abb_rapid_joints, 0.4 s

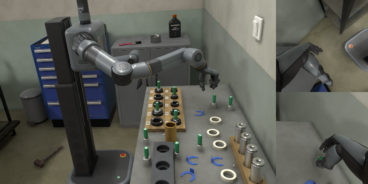R joints 51 49 -43 82 64 -59 7, 717 -211 962, 0 0 -100, 88 47 0, 39, tips 17 19 123, 26 75 125, 6 75 125, -13 40 67. L joints -32 18 -8 132 8 -100 8, 239 316 776, -62 9 -78, -78 -5 62, 96, tips 17 13 122, 29 -106 123, 6 -107 125, -18 -107 121. Torso joints 674. Base. Camera 492 -1485 1543, -10 90 -42, 99 8 -8
T_ROB_R: MoveAbsJ [51.5,48.8,-43.3,81.6,63.7,-59.2,7.1], vmax, fine, tool0;
T_ROB_R: g_MoveTo 39.2;
T_ROB_R: Set_thumb [16.6,19.1,123.5];
T_ROB_R: Set_index [26.1,74.8,124.9];
T_ROB_R: Set_middle [5.6,74.7,124.6];
T_ROB_R: Set_ring [-13.1,40.1,66.7];
T_ROB_L: MoveAbsJ [-32.2,18.2,-8.2,132.1,8.1,-100.0,8.0], vmax, fine, tool0;
T_ROB_L: g_MoveTo 96.0;
T_ROB_L: Set_thumb [16.9,12.7,122.0];
T_ROB_L: Set_index [29.1,-106.0,123.5];
T_ROB_L: Set_middle [5.6,-106.9,124.6];
T_ROB_L: Set_ring [-18.0,-107.0,121.0];
Set_torso [673.8];
Set_base [0.0,0.0,0.0];

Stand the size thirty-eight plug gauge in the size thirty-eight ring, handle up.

T_ROB_R: MoveAbsJ [54.4,44.6,-44.8,71.4,60.5,-56.7,8.6], vmax, fine, tool0;
T_ROB_R: g_MoveTo 39.4;
T_ROB_R: Set_thumb [16.8,19.2,123.5];
T_ROB_R: Set_index [25.9,74.6,124.1];
T_ROB_R: Set_middle [5.6,75.3,123.9];
T_ROB_R: Set_ring [-13.3,40.0,65.9];
